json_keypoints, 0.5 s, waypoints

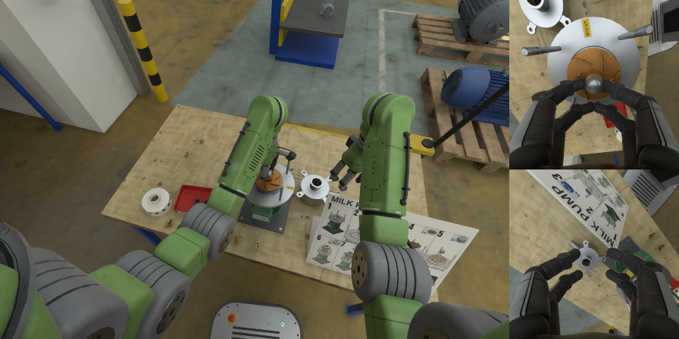R 498 -228 1065, 0 0 -100, -56 83 0, 36, tips 18 -26 147, 18 26 147, -18 26 147, -18 -26 146. L 543 18 1003, 0 1 -100, -93 36 1, 19, tips 18 17 146, 18 -18 146, -18 -6 142, -18 6 141. Base. Head 6 56. Camera 106 7 1658, 56 5 -83, 10 -100 0
{"right": {"points": [498.5, -228.7, 1184.5, 514.0, -251.6, 1064.4, 482.4, -205.2, 1064.6], "thumb": [18.3, -26.4, 146.6], "index": [18.4, 25.8, 146.6], "middle": [-18.4, 25.7, 146.5], "ring": [-18.4, -25.9, 146.3]}, "left": {"points": [543.9, 17.3, 1123.4, 525.2, 25.0, 1003.6, 561.6, 10.9, 1003.3], "thumb": [18.1, 17.2, 145.6], "index": [18.4, -17.9, 145.9], "middle": [-18.4, -5.6, 141.5], "ring": [-18.4, 5.5, 141.4]}, "base": [0.0, 0.0, 0.000], "head": [0.097, 0.975]}

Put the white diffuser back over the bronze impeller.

{"right": {"points": [498.4, -229.2, 1184.4, 514.0, -252.1, 1064.3, 482.2, -205.6, 1064.5], "thumb": [18.3, -26.6, 146.6], "middle": [-18.4, 25.8, 146.5], "ring": [-18.4, -25.2, 145.9]}, "left": {"points": [554.0, 1.0, 1124.3, 553.7, 13.1, 1004.3, 554.1, -10.9, 1004.3], "thumb": [18.0, 0.1, 138.6], "index": [18.4, 7.5, 134.8], "middle": [-18.4, 5.7, 135.7], "ring": [-18.4, -5.7, 135.6]}, "base": [-0.1, 0.0, 0.000]}
